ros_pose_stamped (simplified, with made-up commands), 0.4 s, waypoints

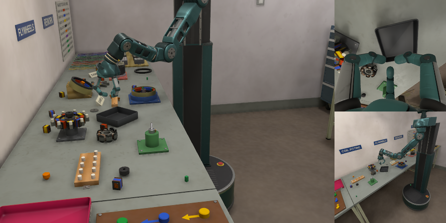R 436 -420 904, 0 0 -100, -14 99 0, 24, tips 0 -20 136, 17 10 136, -18 10 137. Base. Camera 1802 -213 1321, -94 3 -34, 4 100 -2
pose: {position: {x: 0.4356, y: -0.4196, z: 0.9036}, orientation: {x: 0.072, y: -0.997, z: -0.001, w: 0.002}}
gripper: {position: 0.0237}
thumb: {thumb_x: 0.0000, thumb_y: -0.0200, thumb_z: 0.1364}
index: {index_x: 0.0171, index_y: 0.0099, index_z: 0.1363}
middle: {middle_x: -0.0179, middle_y: 0.0104, middle_z: 0.1371}
base: {forward: 0.0000, left: 0.0000, turn_left: 0.000}

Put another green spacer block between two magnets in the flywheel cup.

pose: {position: {x: 0.4354, y: -0.4191, z: 0.9040}, orientation: {x: 0.072, y: -0.997, z: -0.001, w: 0.001}}
gripper: {position: 0.0238}
thumb: {thumb_x: 0.0000, thumb_y: -0.0199, thumb_z: 0.1364}
index: {index_x: 0.0175, index_y: 0.0098, index_z: 0.1364}
middle: {middle_x: -0.0181, middle_y: 0.0104, middle_z: 0.1377}
base: {forward: 0.1257, left: 0.0088, turn_left: 0.146}
